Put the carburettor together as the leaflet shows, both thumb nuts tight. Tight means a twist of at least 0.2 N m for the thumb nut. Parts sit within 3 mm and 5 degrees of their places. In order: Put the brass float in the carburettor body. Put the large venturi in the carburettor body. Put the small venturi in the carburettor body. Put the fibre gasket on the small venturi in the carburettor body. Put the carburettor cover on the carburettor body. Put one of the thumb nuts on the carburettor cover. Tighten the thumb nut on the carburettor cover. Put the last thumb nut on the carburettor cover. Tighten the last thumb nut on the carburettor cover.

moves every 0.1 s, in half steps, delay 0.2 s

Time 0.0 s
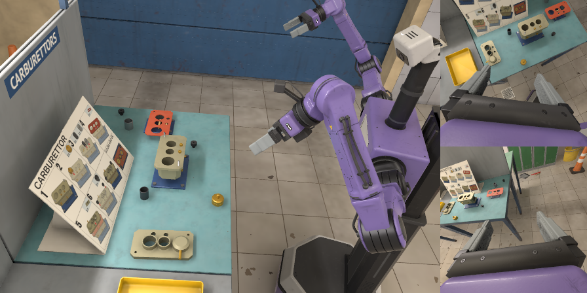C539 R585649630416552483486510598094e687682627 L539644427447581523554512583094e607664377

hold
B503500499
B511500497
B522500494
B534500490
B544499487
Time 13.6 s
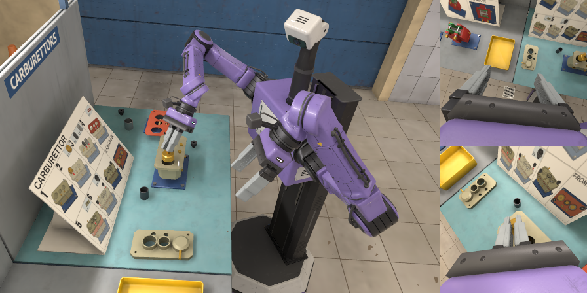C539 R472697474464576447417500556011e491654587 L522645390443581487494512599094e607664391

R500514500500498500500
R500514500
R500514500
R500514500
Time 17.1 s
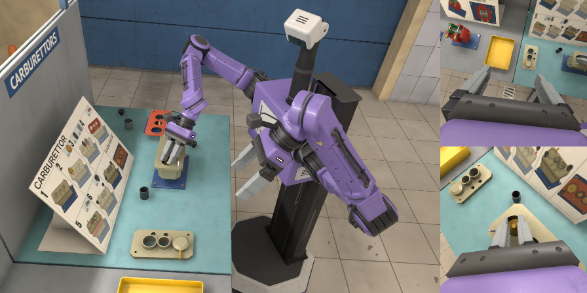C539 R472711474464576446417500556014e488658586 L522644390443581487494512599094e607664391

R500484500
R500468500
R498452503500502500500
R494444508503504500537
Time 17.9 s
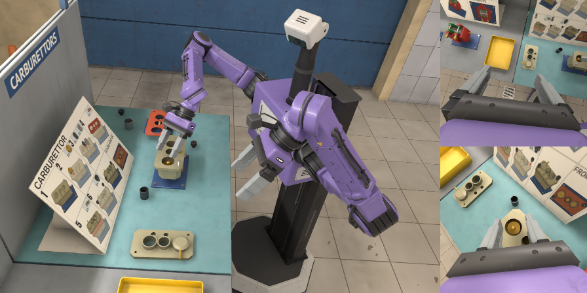C539 R469700477461577449420499560051e491655590 L522645389443581487494512599094e607664391

R428508608502526497500
R429514611504524498500
R430518610504526498500
R430520610504526498500
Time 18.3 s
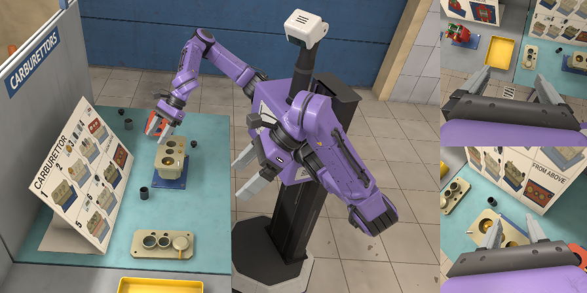C539 R457701495455578456430500572051e494657602 L522645390443581487494512599094e607664391

R431524611504530498500
R432526614502534497500
R434526615502538497500
R434528615502542497500
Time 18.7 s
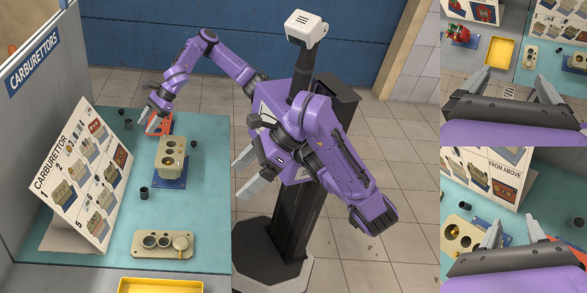C539 R445705515450579466443500583051e498662613 L522645390443581487494512599094e607664391

R436530614505544496500
R439530614505544496500
R444526607502538497500
R452522596501530498500
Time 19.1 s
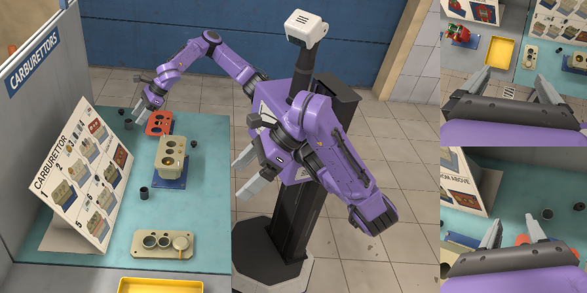C539 R434710534445581480466500594051e502666620 L522645390443581487494512599094e607664391

R463518577501522498500
R474512555501514498500
R485506531
R492502514502504501500
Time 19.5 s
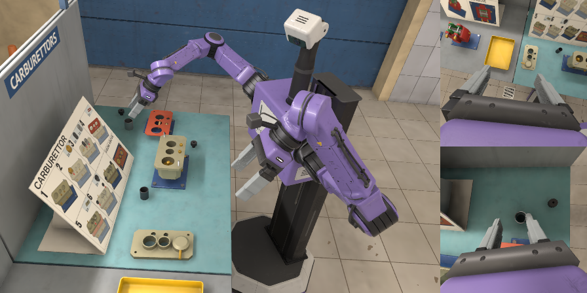C539 R427713549444582488480500598051e505670625 L522644390443581487494512599094e607664391

hold
hold
hold
hold
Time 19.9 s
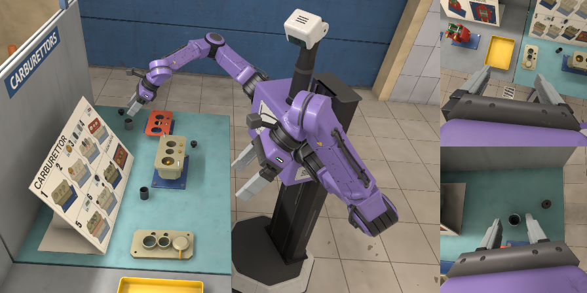C539 R426713551443582490482499598051e505670625 L522645390443581487494512599094e607664391

hold
R491512496
R482528495498500499500
R477542494
R477544494
R485540497
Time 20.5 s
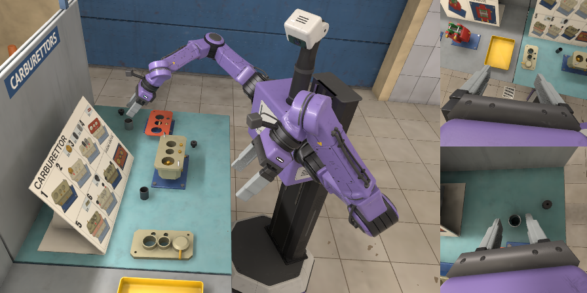C539 R424716550444582490482500598051e504670624 L522644390443581487494512599094e607664391

R490534497
R496530499
R498526499500498500500
R500518500
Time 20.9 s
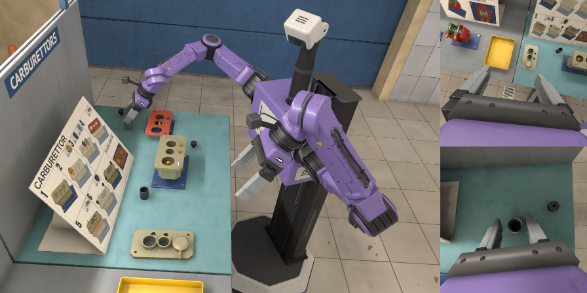C539 R422723549444582489482500598051e502672622 L522645390443581487494512599094e607664391

hold
hold
hold
R500500500500500500476
